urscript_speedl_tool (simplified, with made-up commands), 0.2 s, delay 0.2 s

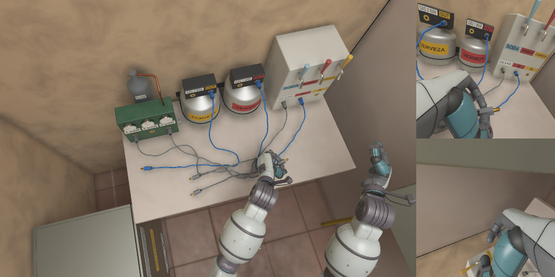R 575 885 338, -10 -25 96, 63 73 26, 17, tips 24 32 133, 25 85 136, 9 54 93. L 303 1124 331, 67 70 24, 43 -11 -89, 3, tips 23 -40 134, 27 -71 135, 9 -55 80. Base. Camera 1243, 0 93 37, 100 0 0

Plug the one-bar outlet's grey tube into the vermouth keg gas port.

right: speedl(in_tool([0.000, 0.000, 0.000, 0.00, 0.00, 0.00]), a=5)
right: rq_move(219)
right: set_thumb([0.000, 0.000, 0.000])
right: set_index([0.000, 0.000, 0.000])
right: set_middle([0.000, 0.000, 0.000])
left: speedl(in_tool([0.034, -0.102, -0.100, 0.38, 0.07, -0.58]), a=5)
left: rq_move(255)
left: set_thumb([0.000, 0.000, 0.000])
left: set_index([0.000, 0.000, 0.000])
left: set_middle([0.000, 0.000, 0.000])
set_base([0.000, 0.000, 0.00])
